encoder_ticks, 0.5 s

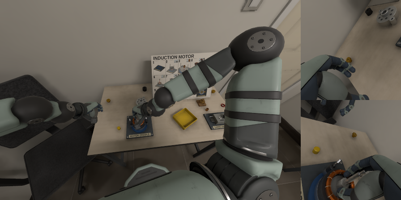R joints 136 22 52 135 37 16 -5, 395 -31 82, -8 12 -99, 92 40 -3, 21, tips 13 22 105, 20 56 106, 6 56 105, -8 34 55. L joints 135 46 54 129 52 10 -29, 459 164 110, -1 1 -100, -95 31 1, 48, tips 12 -9 104, 20 -69 105, 5 -70 105, -8 -34 56. Torso joints 633. Base. Head -16 51. Camera 127 -21 561, 61 -18 -78, -28 -96 0
3596,2295,2638,3586,2472,2230,1996,21,13,22,105,20,56,106,6,56,105,-8,34,55,3588,2573,2658,3516,2645,2157,1715,48,12,-9,104,20,-69,105,5,-70,105,-8,-34,56,633,0,0,2048,1864,2625

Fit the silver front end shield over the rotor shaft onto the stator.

3719,2371,2653,3585,2503,2089,1993,40,13,13,105,20,66,106,6,66,105,-8,34,55,3571,2519,2668,3497,2646,2166,1766,48,12,-9,104,20,-69,105,5,-69,105,-8,-34,55,633,0,0,2048,1864,2625
